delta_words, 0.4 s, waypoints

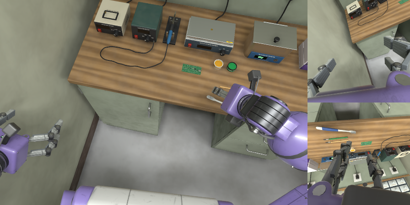R 233 676 301, -7 82 56, -89 -31 33, 51. L -339 639 202, 12 65 75, 93 19 -31, 128. Camera 1244, 0 93 38, 100 0 0

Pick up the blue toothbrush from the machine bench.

R down 21 away 16 tipnear 3 cw 23 tipleft 10 L right 0
